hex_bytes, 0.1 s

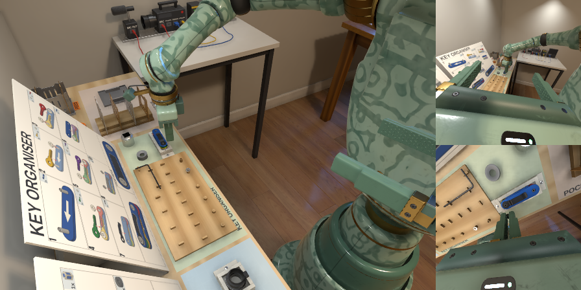R -128 521 588, 0 100 0, -24 0 97, 6. L 179 223 236, -67 7 74, 74 12 66, 110. Base. Camera 577, 1 69 73, 100 -1 0

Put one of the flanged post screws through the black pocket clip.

80B7FD809800800800FFB800800800800800800000800800800
